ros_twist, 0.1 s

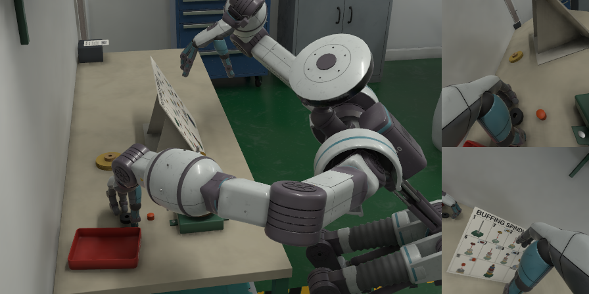R 590 -119 287, 0 0 -100, 100 0 0, 119, tips 21 -14 152, 30 130 154, 6 130 154. L 770 306 20, 0 0 -100, -64 77 0, 64, tips 21 -16 153, 33 -99 154, 9 -101 154. Camera 388 1635 961, 8 -88 -47, -100 -9 0

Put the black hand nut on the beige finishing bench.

right_twist: {linear: {x: 0.000, y: 0.000, z: 0.000}, angular: {x: 0.00, y: 0.00, z: 0.00}}
right_gripper: {position: 0.119}
right_thumb: {thumb_x: 0.000, thumb_y: 0.000, thumb_z: 0.000}
right_index: {index_x: 0.000, index_y: 0.000, index_z: 0.000}
right_middle: {middle_x: 0.000, middle_y: 0.000, middle_z: 0.000}
left_twist: {linear: {x: 0.000, y: 0.000, z: 0.081}, angular: {x: 0.00, y: 0.00, z: 0.00}}
left_gripper: {position: 0.060}
left_thumb: {thumb_x: 0.000, thumb_y: 0.000, thumb_z: 0.000}
left_index: {index_x: 0.005, index_y: 0.025, index_z: 0.000}
left_middle: {middle_x: 0.000, middle_y: 0.000, middle_z: 0.000}
